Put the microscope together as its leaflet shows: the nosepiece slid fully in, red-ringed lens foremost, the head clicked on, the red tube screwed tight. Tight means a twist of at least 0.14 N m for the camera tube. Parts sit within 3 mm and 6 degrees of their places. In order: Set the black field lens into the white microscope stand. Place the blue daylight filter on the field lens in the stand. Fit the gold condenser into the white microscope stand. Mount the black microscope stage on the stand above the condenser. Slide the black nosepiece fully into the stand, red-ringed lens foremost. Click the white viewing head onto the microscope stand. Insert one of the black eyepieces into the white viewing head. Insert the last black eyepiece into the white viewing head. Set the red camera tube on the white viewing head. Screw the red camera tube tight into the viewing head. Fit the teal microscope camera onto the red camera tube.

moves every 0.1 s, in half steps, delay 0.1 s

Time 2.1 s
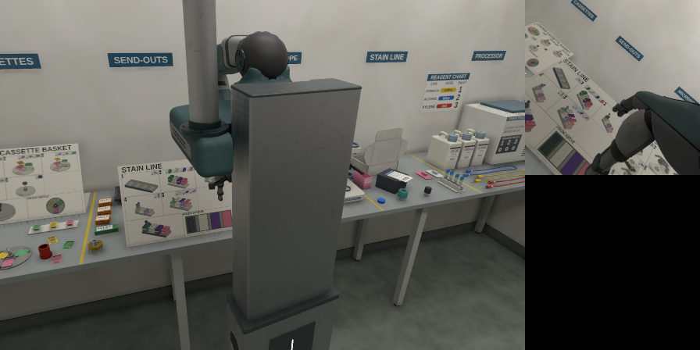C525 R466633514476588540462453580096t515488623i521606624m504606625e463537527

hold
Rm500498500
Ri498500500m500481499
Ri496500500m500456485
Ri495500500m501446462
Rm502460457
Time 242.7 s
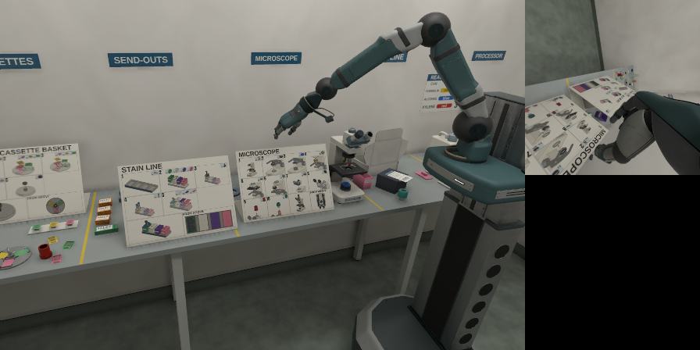C525 R527605569482581556411510456030t515516624i515578626m506543574e632508538

R538520604486536503500
R542520602487534502500
R544522601487534502500
R544524601488534504500
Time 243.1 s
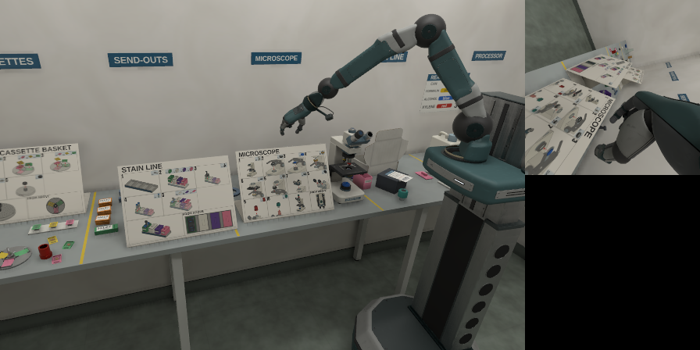C525 R536609591495587550402506479030t515516624i515578626m506543574e632510546

R545528600488534504500
R547528599488534504500
R549530599487534504500
R551532598489534505500
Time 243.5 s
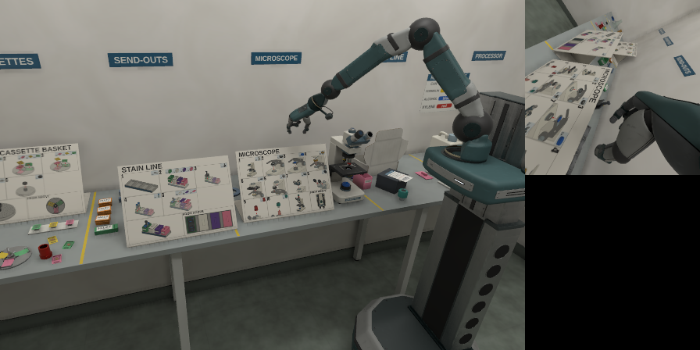C525 R546616611504591541400502505030t515516624i515578626m506543574e632513555

R550534596489534505500
R552536595489534505500
R553538594490534507500
R554540591490532507500
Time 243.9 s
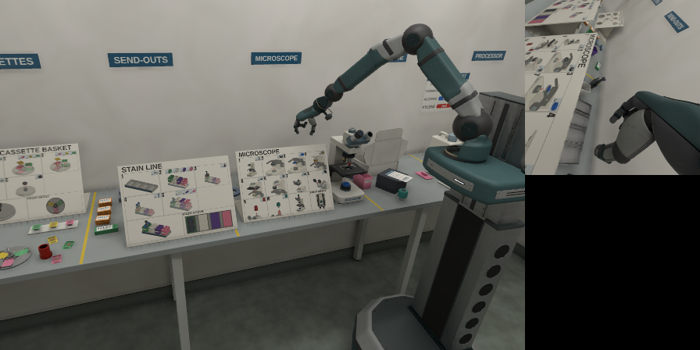C525 R556623631510595531405500530030t515516624i515578626m506543574e633519565

R555542589490532507500
R557542588490532507500
R559544587492530506500
R561544586492530506500
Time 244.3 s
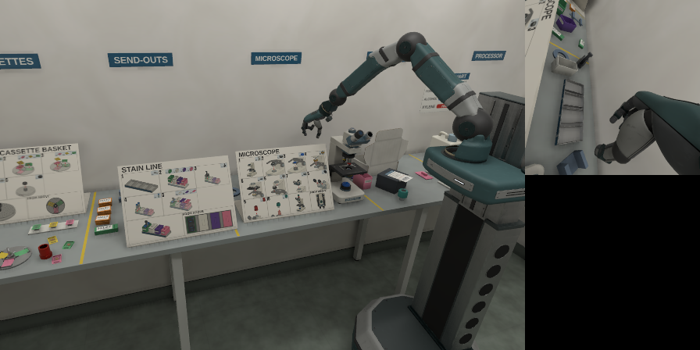C525 R568632649511597521415498552030t515516624i515578626m506543574e634526576

R562544585493530508500
R565544582493530508500
R568546578493530508500
R570546574493530508500
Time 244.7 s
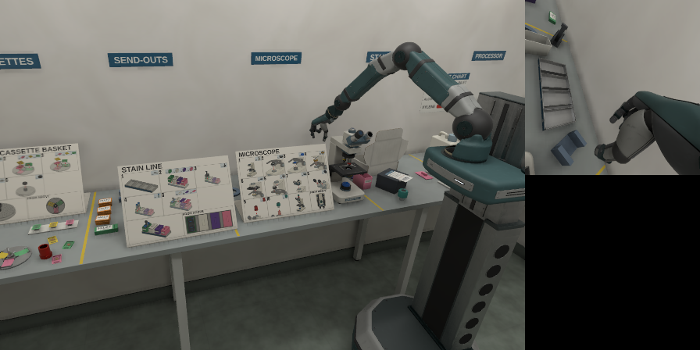C525 R583644668509599511431498572030t515516624i515578626m506543574e638536587

R571548572495528507500
R575548570495528507500
R576550567495528507500
R577550565495528507500
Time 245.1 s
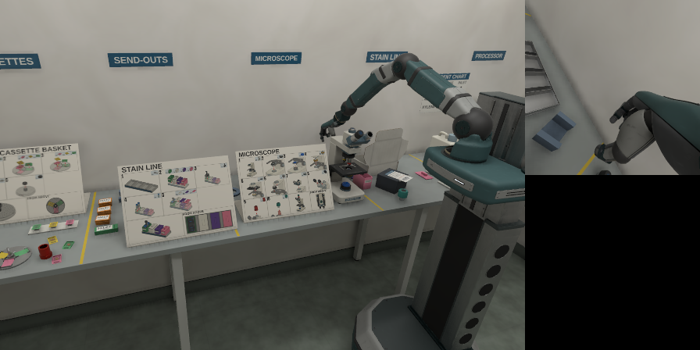C525 R596653681506600505446499584030t515516624i515578626m506543574e643546596

R579554561496526506500
R579554557496524506500
R572554547498522505500
R561550537498518505500
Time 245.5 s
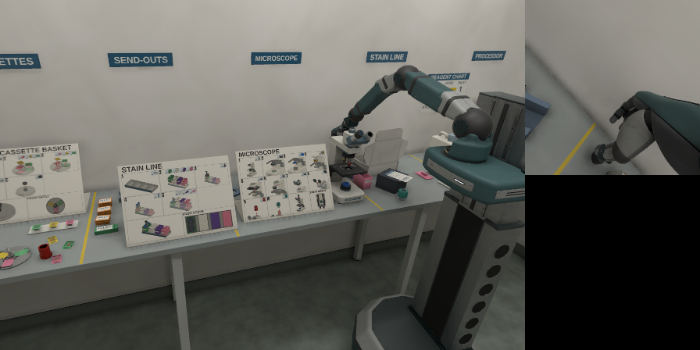C525 R614666695501600500465500594030t515516624i515578626m506543574e650559603

R544540525499512503500
R528528515501506502500
R514514506
R505502502500500500500
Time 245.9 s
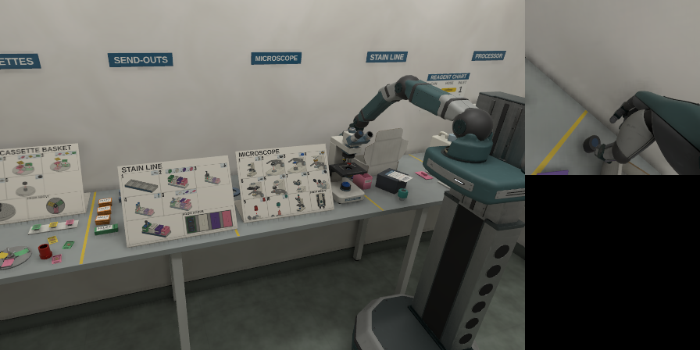C525 R620672698500600500470500596030t515516624i515578626m506543574e653565606

hold
R502500499500500500500
hold
hold
hold
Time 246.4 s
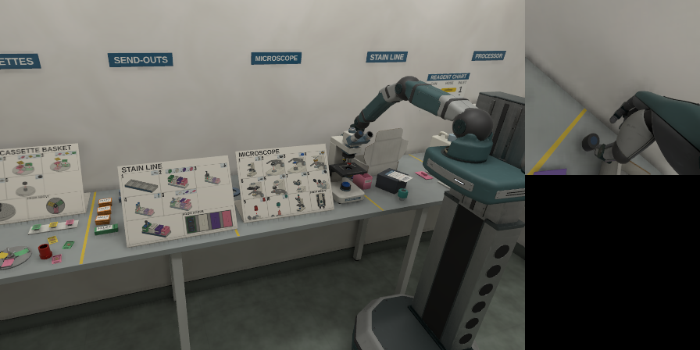C525 R620672698500600500470500596030t515516624i515578626m506543574e653565606

hold
hold
R499498498
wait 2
R500500500
hold
R500508500
R502524499
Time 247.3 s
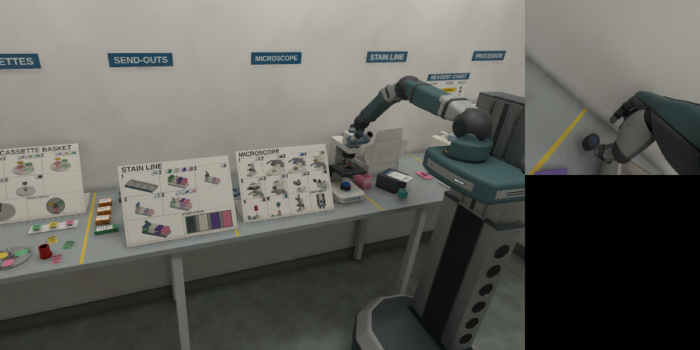C525 R620672698500600500470500596030t515516624i515578626m506543574e653565606

R502538499
R502544499
R502542499
R502540499
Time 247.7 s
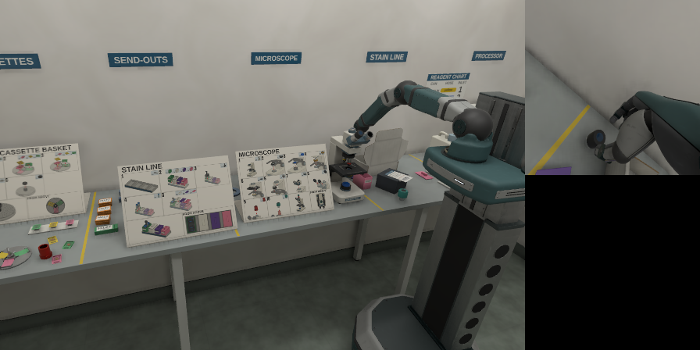C525 R621681698500600500470500596030t515516624i515578626m506543574e653573606

R500534500
R500530500
R502520499
R502508499
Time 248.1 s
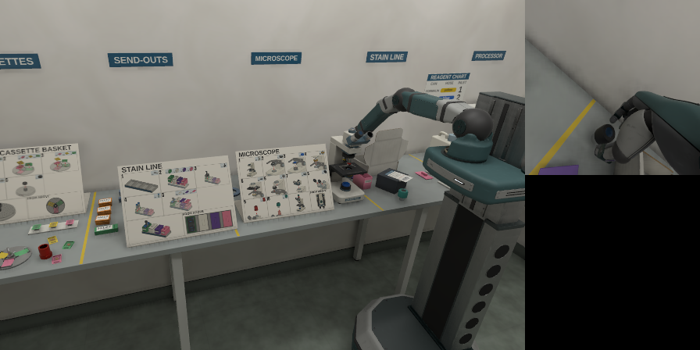C525 R621687698500600500470500596030t515516624i515578626m506543574e653579607

hold
hold
Rt500506500i500495500
hold
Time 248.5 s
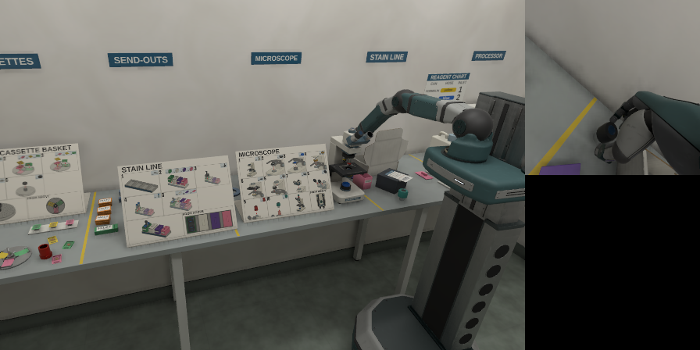C525 R621688698500600500471500596026t515518624i515575626m506543574e653579607

Ri500494500
Rt500504500i500494500
Rt500504500i500494500
Rt500504500i500494500
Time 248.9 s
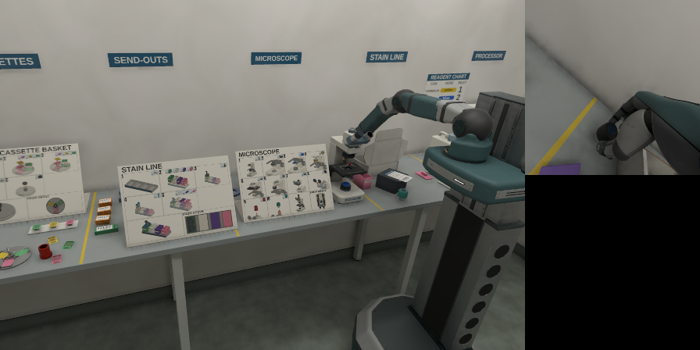C525 R621688698500600500471500596018t515523624i515569626m506543574e653579607

Rt500504500i500494500
Rt500500499i500498500
Rt500509498i501491497m500500499
Rt501518495i502483494m500500497
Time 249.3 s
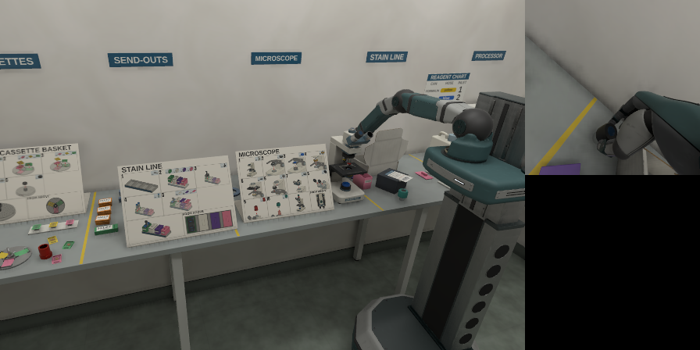C525 R621688698500600500471500596015t515524624i515565625m506543574e653579607

Rt502524493i503477492
Ri504479492m500500497
Rt503524493i504478492m500500497
Rm500500497
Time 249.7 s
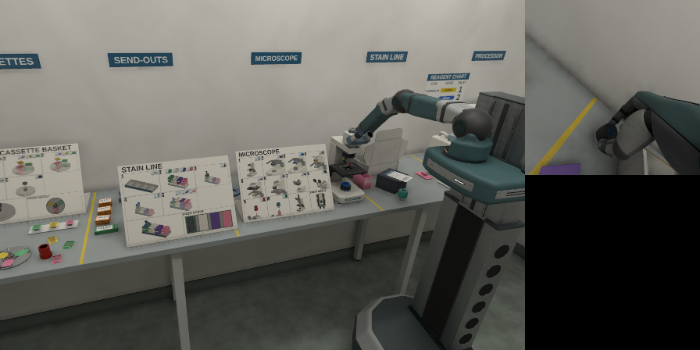C525 R621688698500600500471500596014t515525624i516565625m506544570e653579607

Rm500500497
hold
Rm500500497
R500488500
R500470500m500500497
